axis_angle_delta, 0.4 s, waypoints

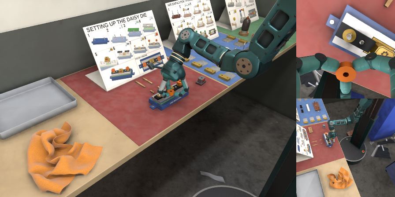R 415 -138 66, 0 0 -100, -52 -86 -1, 24, tips 0 -20 135, 18 10 135, -18 10 136. Base. Camera 278 685 656, 22 -77 -59, -96 -29 3

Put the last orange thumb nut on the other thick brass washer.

position: 4.2 -0.6 0.7; rotation: 0.00 0.01 1.00 27.7; gripper: 0.9; thumb: 0.0 0.4 -0.2; index: -0.7 -0.4 -0.4; middle: 0.7 -0.4 -0.3
base: 0.0 0.0 0.0
